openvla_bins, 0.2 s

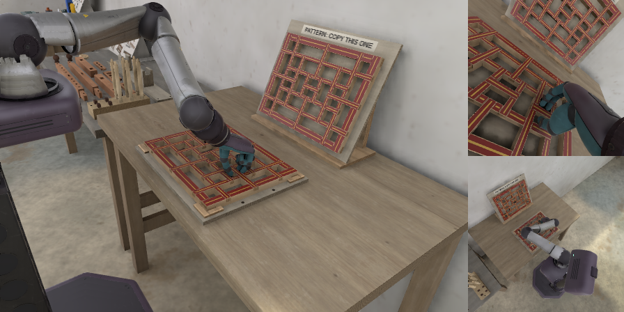R 5 38 971, 1 84 54, 84 -30 45, 20, tips 15 30 124, 24 65 125, 6 65 125, -10 40 60, -22 40 53. Base. Camera 1377, 3 -86 -50

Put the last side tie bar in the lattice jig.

128 128 128 128 128 128 53 128 128 128 127 128 128 128 128 128 128 128 128 128 128 130 128 128 128
